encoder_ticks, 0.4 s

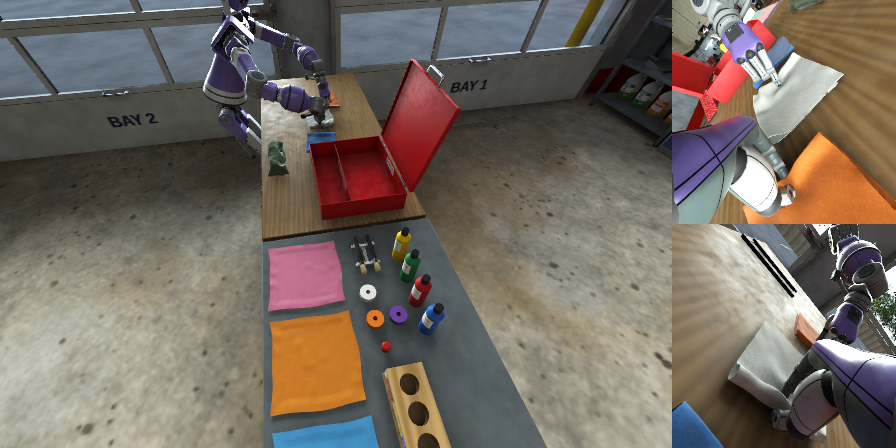R joints 61 74 -62 75 132 -64 -116, 431 -397 876, 25 9 -96, 1 100 10, 3, tips 16 35 123, 16 62 125, 6 44 68, -10 41 61. L joints 87 1 -89 68 70 -45 -28, 497 -183 874, 25 3 -97, 0 100 3, 0, tips 15 -36 122, 16 -57 124, 7 -44 67, -10 -41 60. Torso joints 474. Base. Camera 262 -1851 1734, 10 64 -76, 98 -18 -2
2747,2888,1345,2896,3548,1321,730,3,16,35,123,16,62,125,6,44,68,-10,41,61,3037,2060,1041,2825,2845,1537,1731,0,15,-36,122,16,-57,124,7,-44,67,-10,-41,60,474,0,0,2048

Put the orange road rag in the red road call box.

2747,2884,1346,2890,3548,1318,726,15,15,24,125,15,66,125,7,44,72,-10,40,66,3036,2058,1040,2820,2846,1538,1727,15,15,-25,124,14,-69,125,7,-42,72,-10,-40,66,474,0,0,2048
